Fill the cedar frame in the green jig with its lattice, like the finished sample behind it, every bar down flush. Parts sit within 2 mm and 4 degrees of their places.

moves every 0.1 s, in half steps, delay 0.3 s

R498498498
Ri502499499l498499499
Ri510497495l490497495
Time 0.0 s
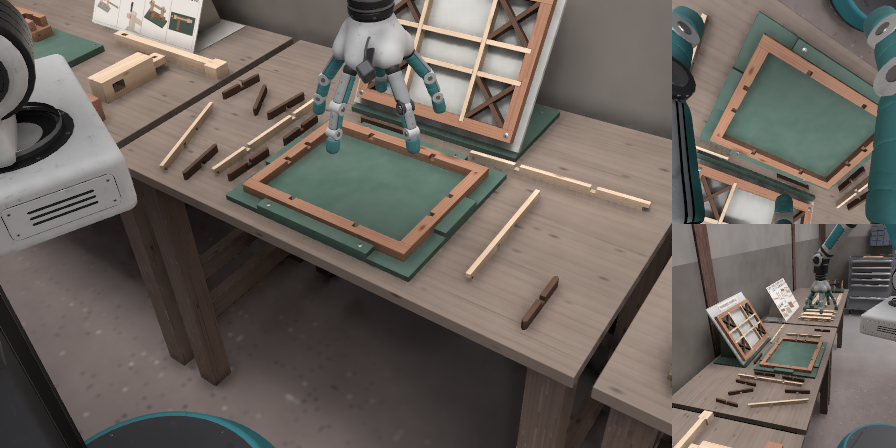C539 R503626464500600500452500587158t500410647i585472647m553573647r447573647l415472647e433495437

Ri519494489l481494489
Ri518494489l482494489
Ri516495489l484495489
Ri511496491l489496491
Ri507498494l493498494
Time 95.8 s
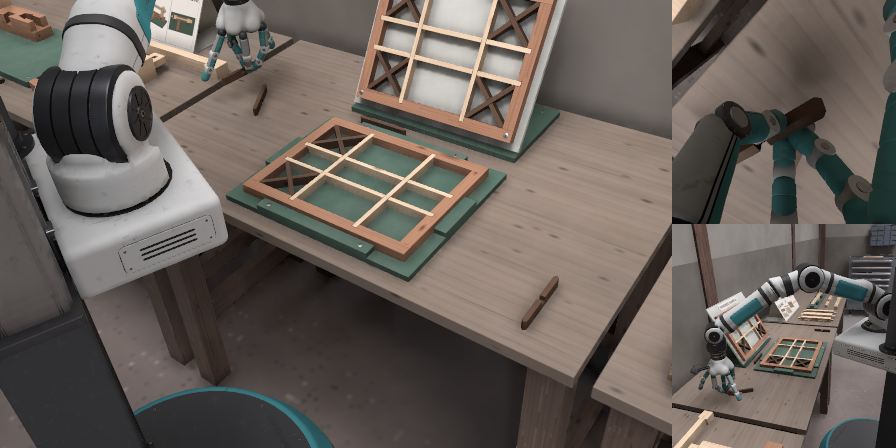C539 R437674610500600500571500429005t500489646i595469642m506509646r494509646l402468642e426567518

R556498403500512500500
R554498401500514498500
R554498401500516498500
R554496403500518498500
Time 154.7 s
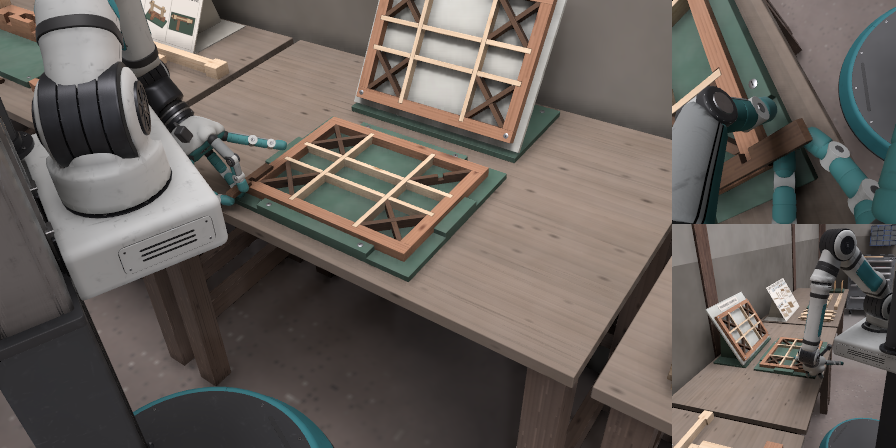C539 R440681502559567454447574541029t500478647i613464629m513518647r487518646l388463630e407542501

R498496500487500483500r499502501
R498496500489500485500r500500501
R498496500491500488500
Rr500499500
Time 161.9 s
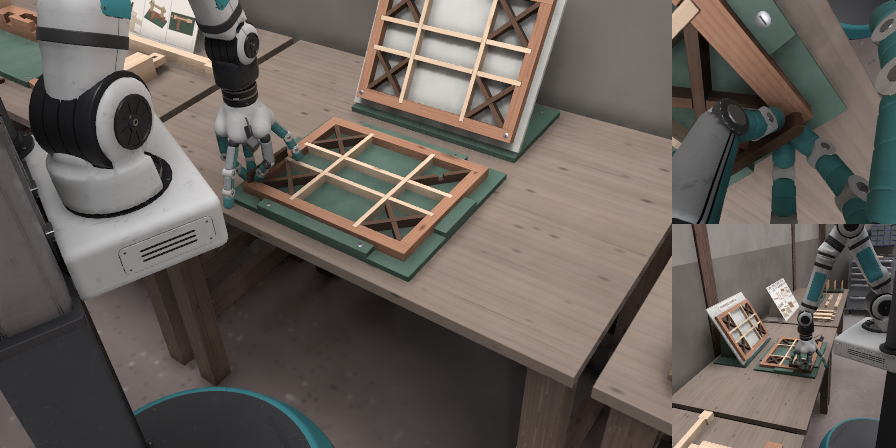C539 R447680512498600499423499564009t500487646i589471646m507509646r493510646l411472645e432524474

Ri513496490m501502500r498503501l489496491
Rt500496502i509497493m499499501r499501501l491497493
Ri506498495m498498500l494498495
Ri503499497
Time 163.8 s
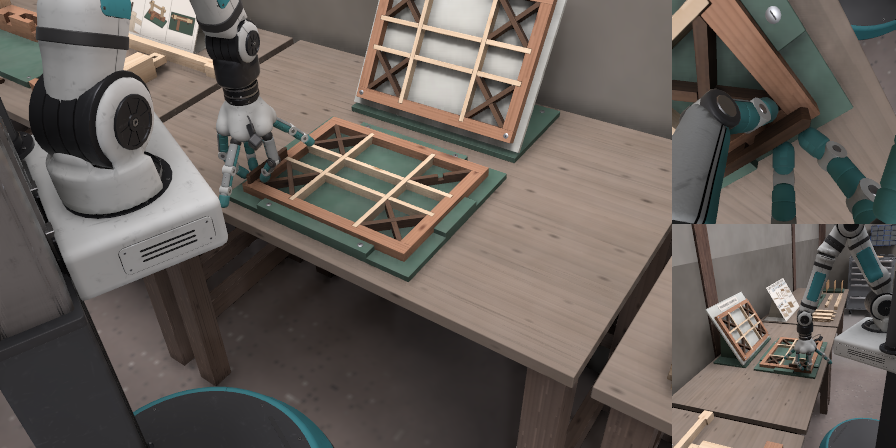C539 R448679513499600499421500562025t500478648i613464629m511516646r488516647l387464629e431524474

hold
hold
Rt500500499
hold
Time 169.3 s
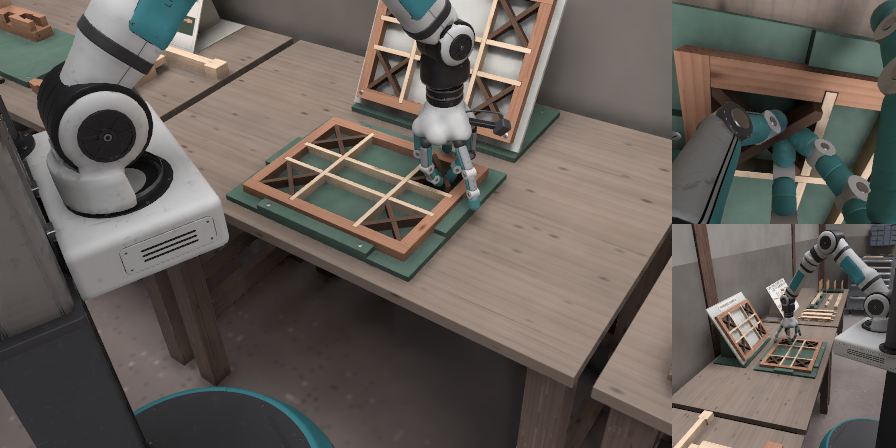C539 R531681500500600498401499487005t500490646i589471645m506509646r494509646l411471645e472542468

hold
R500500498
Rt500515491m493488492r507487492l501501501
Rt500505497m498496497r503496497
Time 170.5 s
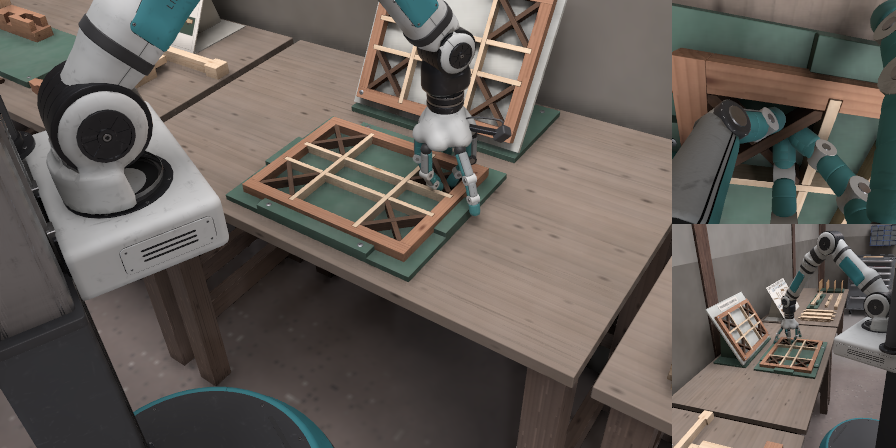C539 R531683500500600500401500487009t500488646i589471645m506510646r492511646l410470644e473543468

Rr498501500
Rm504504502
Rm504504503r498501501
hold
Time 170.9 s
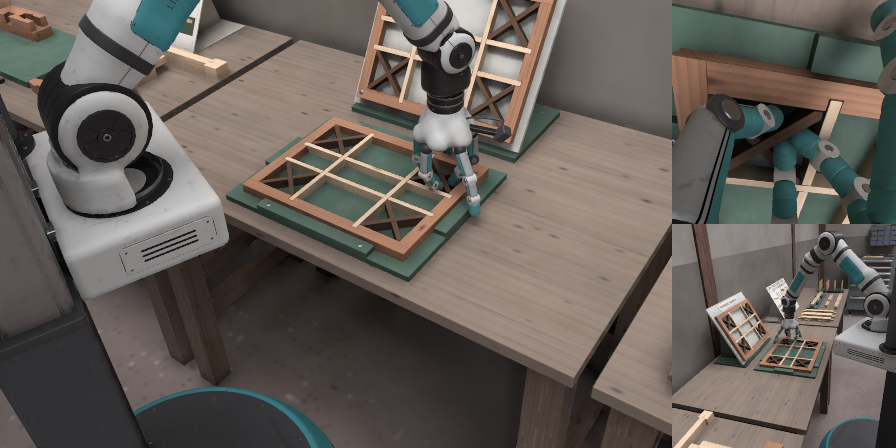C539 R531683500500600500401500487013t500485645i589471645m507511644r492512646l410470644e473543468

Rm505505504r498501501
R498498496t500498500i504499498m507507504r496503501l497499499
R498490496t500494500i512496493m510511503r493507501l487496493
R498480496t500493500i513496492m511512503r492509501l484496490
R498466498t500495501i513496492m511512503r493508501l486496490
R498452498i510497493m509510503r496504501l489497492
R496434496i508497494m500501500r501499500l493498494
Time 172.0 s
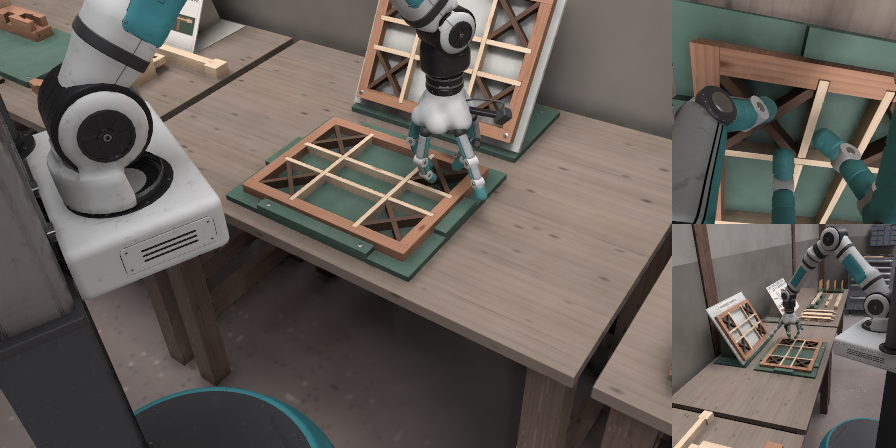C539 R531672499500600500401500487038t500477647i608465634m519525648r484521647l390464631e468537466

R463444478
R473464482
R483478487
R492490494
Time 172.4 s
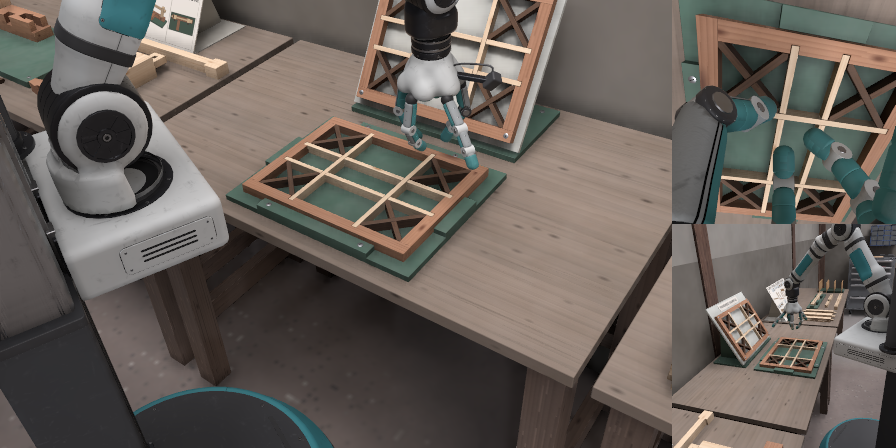C539 R524656496500600500401500487031t500477647i612464629m514519647r486519646l388464629e456527459

hold
hold
hold
hold
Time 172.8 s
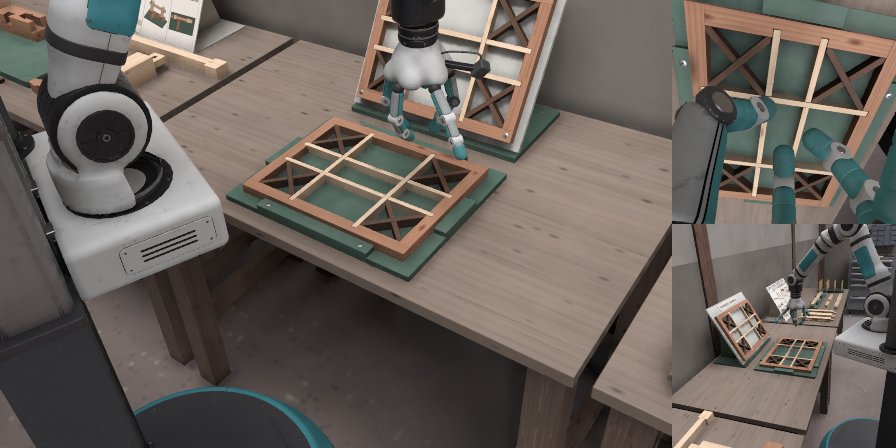C539 R520650493500600500401500487030t500477647i613463629m514519647r486519646l388464629e450524456

hold
hold
hold
hold
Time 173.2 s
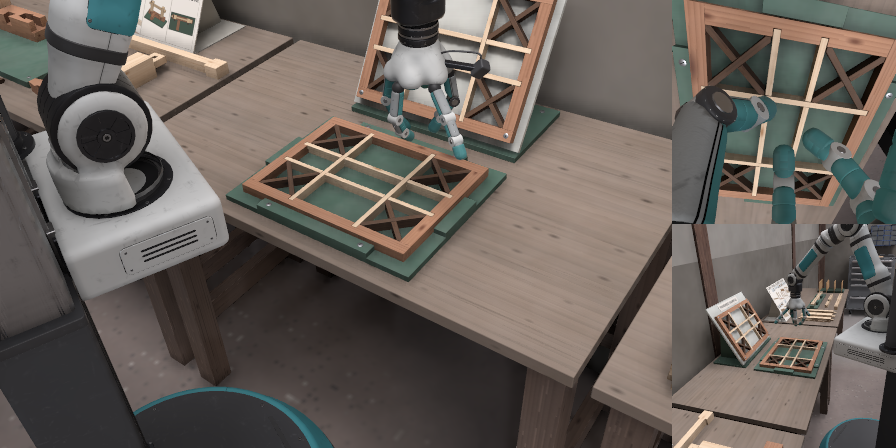C539 R520650494500600500401500487030t500477647i613463629m514519647r486519646l388464629e450524456

hold
hold
hold
hold
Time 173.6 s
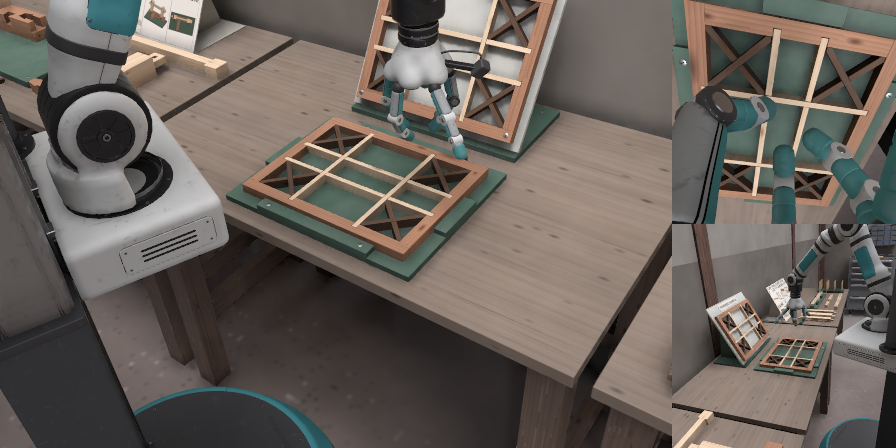C539 R520650494500600500401500487030t500477647i613463629m514519647r486519646l388464629e450524456

done
